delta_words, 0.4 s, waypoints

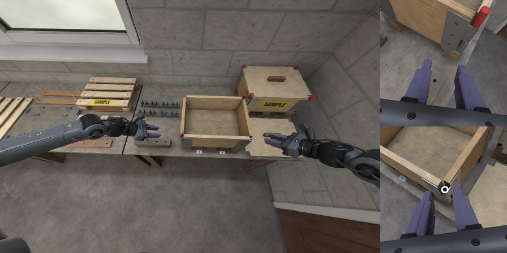R 374 550 227, -45 71 55, 78 0 63, 30. L -180 622 297, 67 70 22, 31 0 -95, 36. Base. Head 6 62. Camera 867, 0 88 47, 100 0 0

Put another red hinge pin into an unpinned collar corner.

R right 0 L left 118 down 39 away 13 tipaway 1 tipright 3 B500500500 E500500
